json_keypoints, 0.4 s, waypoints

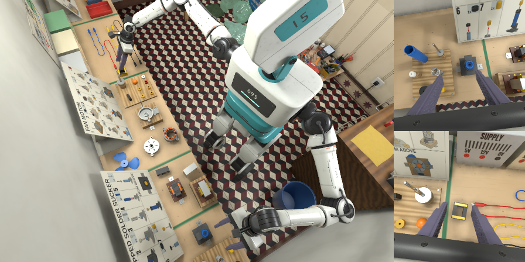R 360 -738 893, 42 -13 -90, -31 -95 0, 57. L 553 308 970, 42 -10 -90, -24 -97 0, 76. Camera 647 179 1887, -31 -27 -91, -74 67 6
{"right": {"points": [308.7, -722.3, 1000.9, 371.5, -702.0, 893.6, 347.6, -774.8, 893.3]}, "left": {"points": [502.0, 320.8, 1078.4, 541.2, 261.5, 970.4, 564.1, 355.1, 970.3]}}

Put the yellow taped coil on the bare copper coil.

{"right": {"points": [316.8, -726.8, 930.5, 380.0, -710.1, 822.9, 353.0, -781.7, 823.2]}, "left": {"points": [502.0, 320.8, 1078.5, 541.2, 261.5, 970.5, 564.1, 355.1, 970.4]}}
